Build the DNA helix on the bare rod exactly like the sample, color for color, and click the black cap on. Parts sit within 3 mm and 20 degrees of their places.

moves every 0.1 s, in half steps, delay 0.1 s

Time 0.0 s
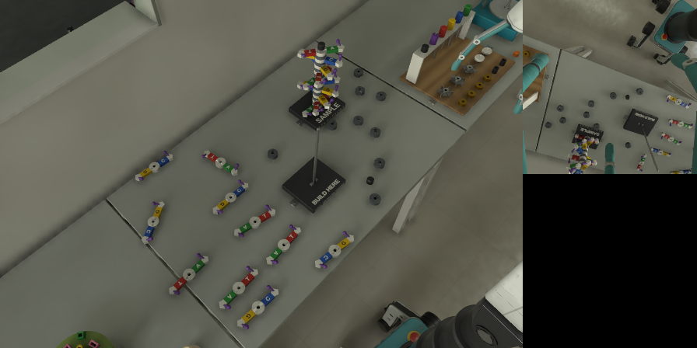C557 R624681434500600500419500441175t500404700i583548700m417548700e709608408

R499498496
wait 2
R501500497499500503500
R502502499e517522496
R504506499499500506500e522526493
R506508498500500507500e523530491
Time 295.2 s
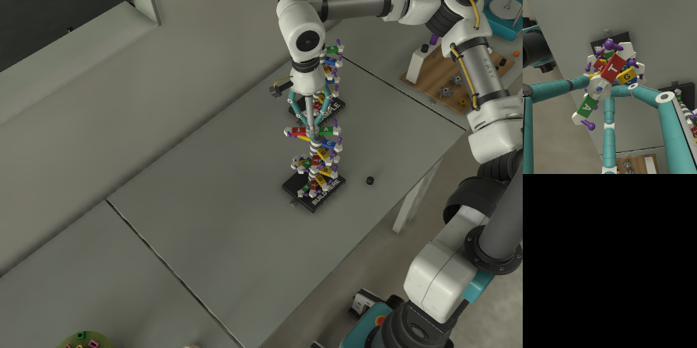C557 R521711431510599500498500600021t500463699i506503700m493503699e597653458

R526504538502480499500
R516504523502488499500e522504504
R508504512502492499500
hold
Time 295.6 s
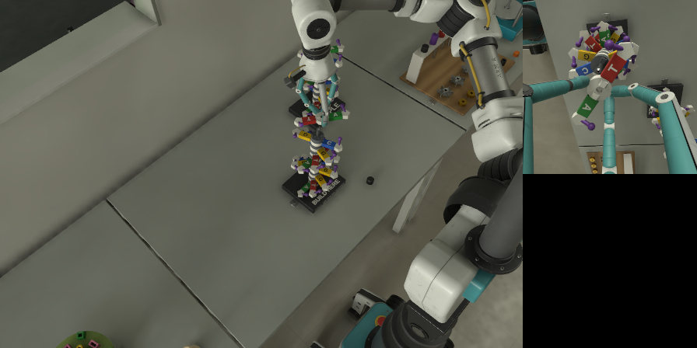C557 R526711440510599501484500599021t500463699i506503700m493503699e604655460

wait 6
R499496496
hold
hold
R494498485501498504500
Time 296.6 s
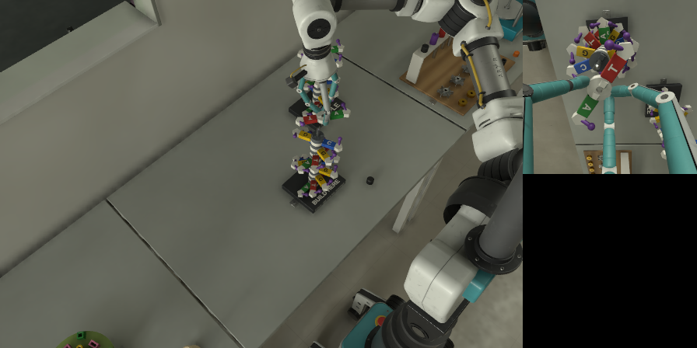C557 R527711441510599502482500598021t500463699i506503700m493503699e604655460

R489500476501496509500
R487502470503496512500
R485504471502496511500
R490508478503498508500
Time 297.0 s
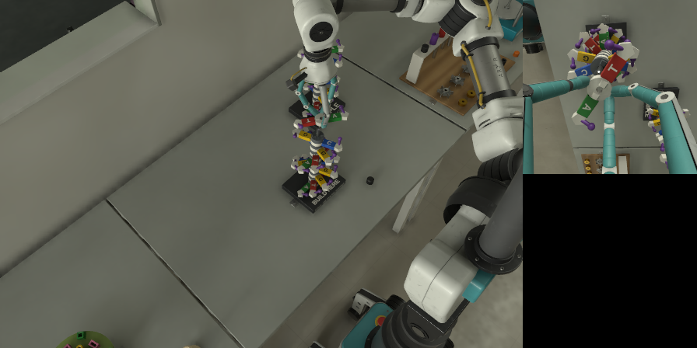C557 R525712438507600503481499598021t500463699i506503700m493503699e604655460

R493510486501498504500
R497512492
R499512496
R501514497
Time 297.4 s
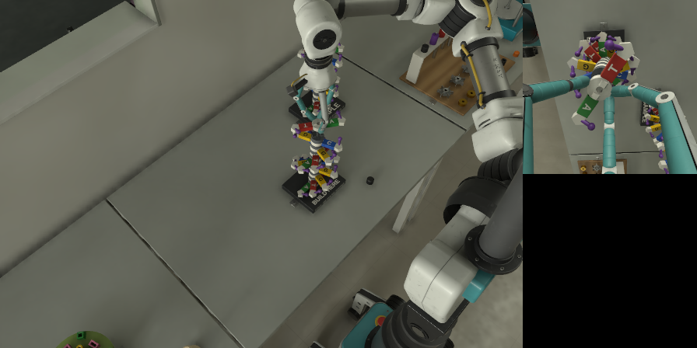C557 R523713436503600504479497598021t500463699i506503700m493503699e604655460

R499516496
R499522496
R499526496
R501528497
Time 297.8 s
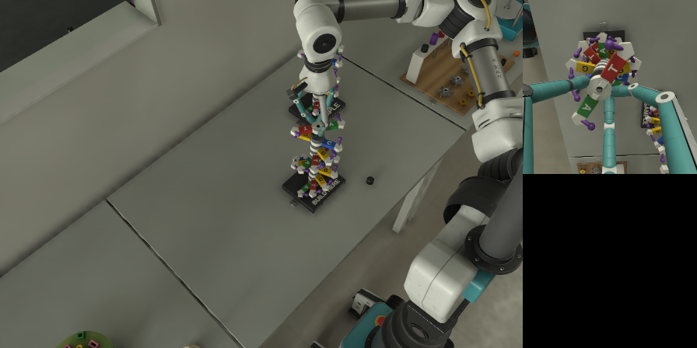C557 R523716436503600503479497598021t500463699i506503700m493503699e604657460

R501528497
R501522497
R501516497
hold
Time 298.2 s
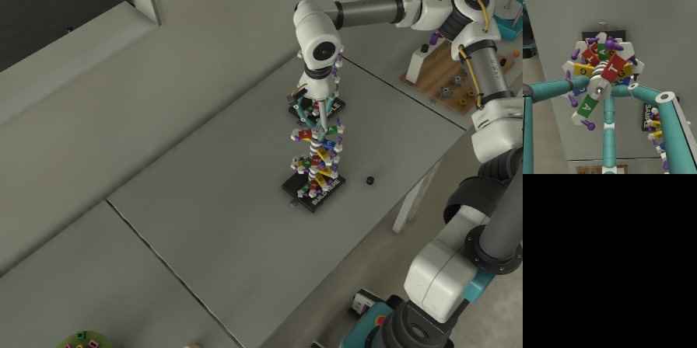C557 R524721436503600504479497598021t500463699i506503700m493503699e605659461

hold
R499500496
hold
hold
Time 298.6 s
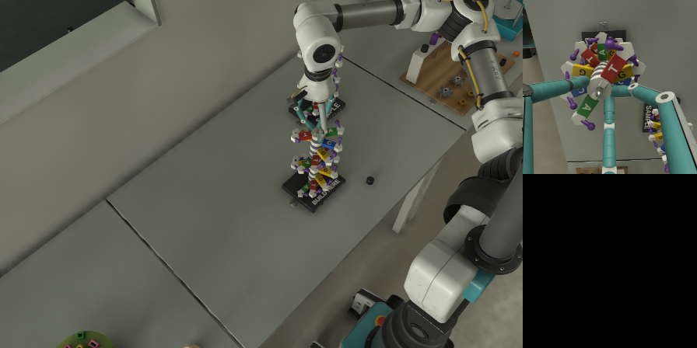C557 R524722436503600503479497598021t500463699i506503700m493503699e605660461

hold
Rt500485500i500500499m502501501
Rt500482500m503501501
Rt500481500m504501501
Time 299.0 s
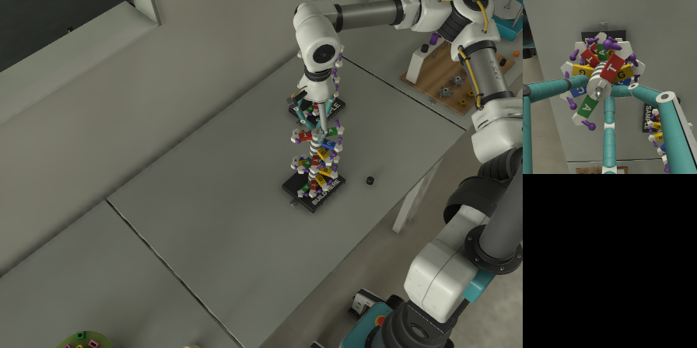C557 R523722436503600503479497598027t500455699i506503700m494504700e605660461

Rt500499500i499499499
Rt500507500i498498499m501499499
Rt500508500i499499500m500499499
Rt500504500m499499499
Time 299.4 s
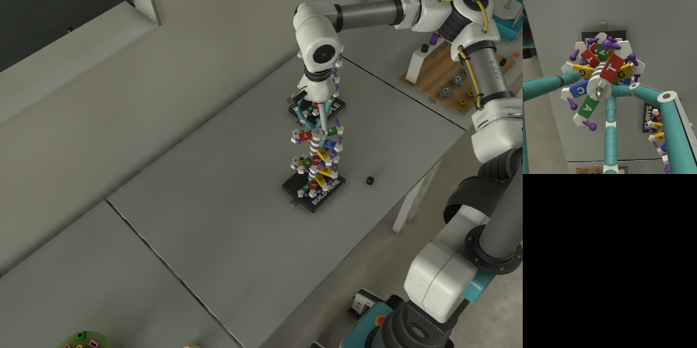C557 R523722436503600503479497598030t500451699i506504699m495505701e605660461

Ri498499500
Ri497498500m500498499
Ri497497500m501497498
Rm501496498
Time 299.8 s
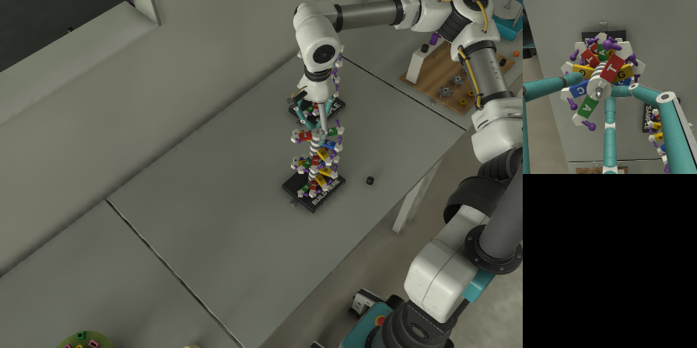C557 R523722436503600503479497598028t500453699i505504700m494504700e605660461

Ri497497499m502496498
Ri498497498m503496498
Ri499497497m504497499
hold
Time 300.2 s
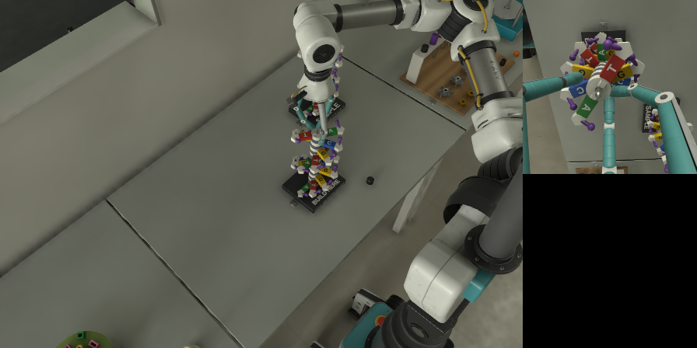C557 R523722436503600504479497598027t500453699i505503700m494503699e605660461

R500496500
R497492502
R492478503
R487462499i499502501m500502500e495478493
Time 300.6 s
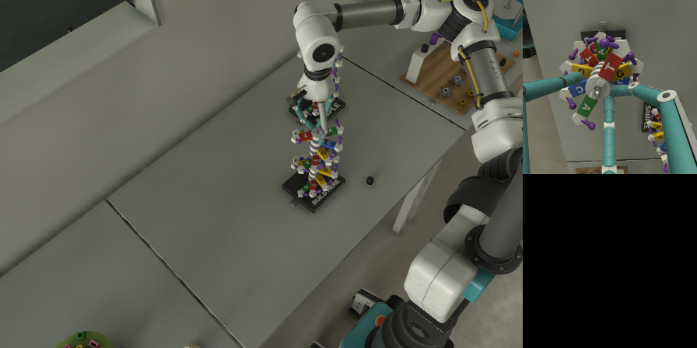C557 R523722437503600503479497598027t500453699i506501698m495502699e605660461

R484438494e489472491
R487420492e492464488
R514414495500504500500
R548422499499510498500i500499500
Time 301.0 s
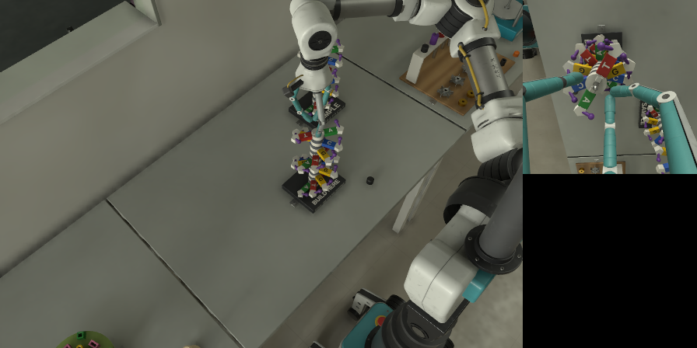C557 R521713436503600503479497598028t500453699i506504699m494504699e603656460

R592444503499524496500m500499500
R623470506499538491500e604480496
R638506507499552488500i499500500e620496498
R637538505499562484500e616516500
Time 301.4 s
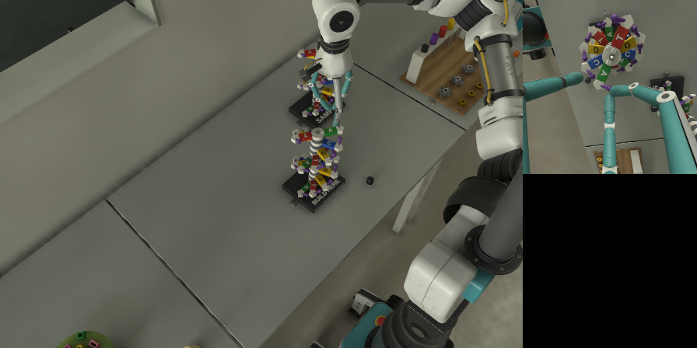C557 R535705437506600502493498600028t500453699i506503699m494503699e612652459

R623574503496568483500e603544505
R603602502496570483500m501500500e589558507
R585624500494570485500e574564505
R571636497493568486500e568568504
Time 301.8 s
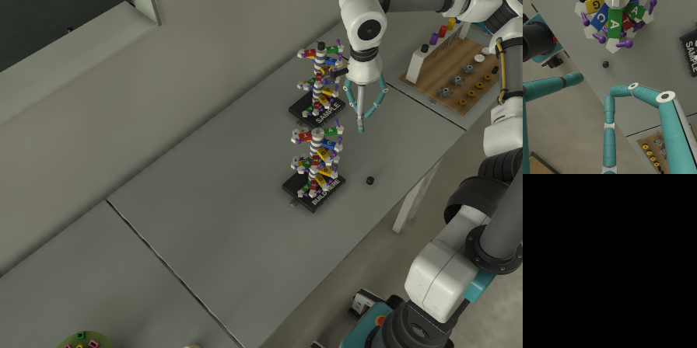C557 R555717438514599497530499595028t500453699i506503700m494503699e629656460

R559644498491566487500e560572503
R549650498491562487500e556570503
R542654498490558490500
R537654497492552491500
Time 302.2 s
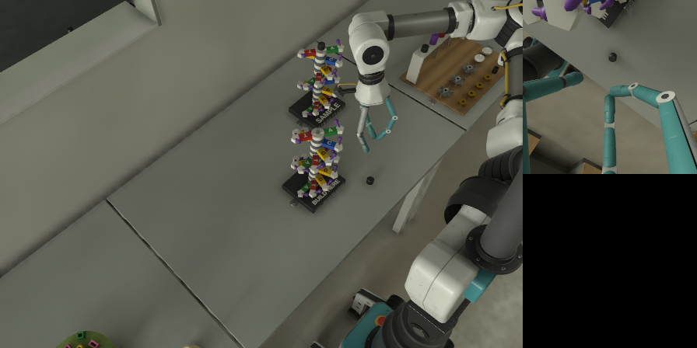C557 R565740438518597486562500578028t500453699i506503700m494503700e639667460

R533648495493544493500
R527640496494536495500
R519620496
R513598498499512498500
